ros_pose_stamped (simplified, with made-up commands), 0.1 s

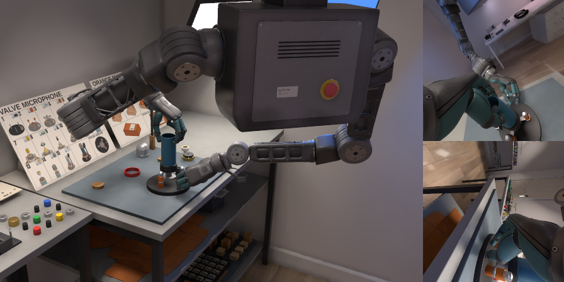R 358 167 37, 67 40 -62, -50 87 1, 4, tips 14 33 125, 15 61 126, 6 44 74, -10 40 66. L 416 203 185, 0 0 -100, 57 82 0, 40, tips 22 -20 124, 23 -74 125, 5 -76 126, -10 -42 56. Base. Camera -975 498 738, 89 -28 -37, -29 -96 3
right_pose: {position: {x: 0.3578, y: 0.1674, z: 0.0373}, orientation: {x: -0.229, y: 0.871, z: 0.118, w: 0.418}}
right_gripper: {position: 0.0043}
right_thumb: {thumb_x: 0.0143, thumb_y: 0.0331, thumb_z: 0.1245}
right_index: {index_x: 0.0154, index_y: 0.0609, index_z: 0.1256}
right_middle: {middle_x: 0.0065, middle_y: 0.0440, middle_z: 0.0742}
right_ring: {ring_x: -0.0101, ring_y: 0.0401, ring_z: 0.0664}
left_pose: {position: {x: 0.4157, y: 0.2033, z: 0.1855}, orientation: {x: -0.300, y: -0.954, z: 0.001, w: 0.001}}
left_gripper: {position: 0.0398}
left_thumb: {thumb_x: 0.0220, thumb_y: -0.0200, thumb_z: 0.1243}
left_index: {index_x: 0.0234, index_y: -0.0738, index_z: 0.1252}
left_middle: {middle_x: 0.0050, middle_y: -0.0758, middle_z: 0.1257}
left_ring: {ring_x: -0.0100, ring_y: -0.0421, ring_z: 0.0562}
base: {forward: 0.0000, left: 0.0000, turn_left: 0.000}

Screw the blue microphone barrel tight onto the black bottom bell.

right_pose: {position: {x: 0.3550, y: 0.1634, z: 0.0236}, orientation: {x: -0.234, y: 0.875, z: 0.111, w: 0.408}}
right_gripper: {position: 0.0044}
right_thumb: {thumb_x: 0.0203, thumb_y: 0.0315, thumb_z: 0.1245}
right_index: {index_x: 0.0174, index_y: 0.0593, index_z: 0.1255}
right_middle: {middle_x: 0.0064, middle_y: 0.0439, middle_z: 0.0735}
right_ring: {ring_x: -0.0101, ring_y: 0.0401, ring_z: 0.0665}
left_pose: {position: {x: 0.4160, y: 0.2026, z: 0.1854}, orientation: {x: -0.300, y: -0.954, z: 0.001, w: 0.002}}
left_gripper: {position: 0.0384}
left_thumb: {thumb_x: 0.0221, thumb_y: -0.0189, thumb_z: 0.1243}
left_index: {index_x: 0.0232, index_y: -0.0745, index_z: 0.1251}
left_middle: {middle_x: 0.0050, middle_y: -0.0769, middle_z: 0.1253}
left_ring: {ring_x: -0.0100, ring_y: -0.0426, ring_z: 0.0557}
base: {forward: 0.0001, left: -0.0001, turn_left: 0.000}
